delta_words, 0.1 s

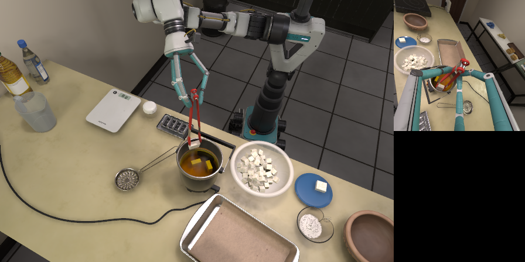R 1 638 543, 23 65 -73, -95 0 -30, 11, tips 0 -27 198, 4 2 198, -4 3 199. Base. Camera 1040, 3 82 57, 100 -3 0

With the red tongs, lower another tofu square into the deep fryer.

R left 4 down 1 away 10 tipaway 0 open 8t500516496i481489491m521487489 B500500500
